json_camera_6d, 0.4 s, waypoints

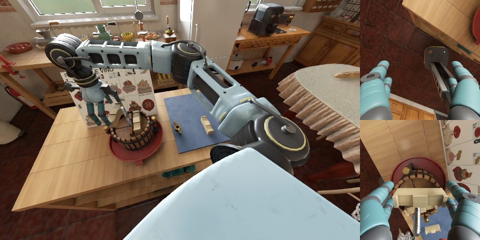R -283 -36 479, 0 61 79, 3 -79 61, 97, tips 19 -57 131, 19 56 131, -19 59 130, -19 -59 130. L -412 219 132, 0 62 79, 72 -55 43, 112, tips 19 66 131, 19 -66 131, -19 -66 131, -19 66 131. Base. Head -44 52. Camera 584, 0 -62 -79
{"right": {"position": [-0.283, -0.036, 0.479], "rotation": [-1.000, -0.025, 0.016, 0.030, -0.791, 0.611], "gripper": 0.097, "thumb": [0.019, -0.057, 0.131], "index": [0.019, 0.056, 0.131], "middle": [-0.019, 0.059, 0.130], "ring": [-0.019, -0.059, 0.130]}, "left": {"position": [-0.412, 0.219, 0.132], "rotation": [-0.694, -0.567, 0.443, 0.720, -0.547, 0.428], "gripper": 0.112, "thumb": [0.019, 0.066, 0.131], "index": [0.019, -0.066, 0.131], "middle": [-0.019, -0.066, 0.131], "ring": [-0.019, 0.066, 0.131]}, "base": [0.000, 0.000, 0.000], "head": [-0.768, 0.908]}

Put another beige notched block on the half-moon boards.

{"right": {"position": [-0.273, -0.004, 0.482], "rotation": [-0.964, 0.206, -0.168, -0.265, -0.757, 0.597], "gripper": 0.097, "thumb": [0.019, -0.056, 0.131], "index": [0.019, 0.057, 0.131], "middle": [-0.019, 0.032, 0.133], "ring": [-0.019, -0.033, 0.133]}, "left": {"position": [-0.411, 0.218, 0.132], "rotation": [-0.694, -0.568, 0.442, 0.719, -0.547, 0.428], "gripper": 0.112, "thumb": [0.019, 0.066, 0.131], "index": [0.019, -0.066, 0.131], "middle": [-0.019, -0.066, 0.131], "ring": [-0.019, 0.066, 0.131]}, "base": [0.000, 0.000, 0.000], "head": [-0.767, 0.908]}
